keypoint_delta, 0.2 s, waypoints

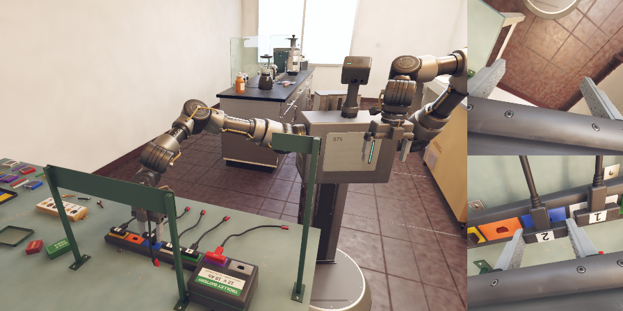R -290 622 710, -5 99 -13, 93 0 -37, 59. L 479 378 785, 0 100 0, 100 0 -1, 110. Base. Camera 691, -1 42 91, 100 2 0

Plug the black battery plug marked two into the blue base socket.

R501505500509500494489500502 L500500499 B500500500
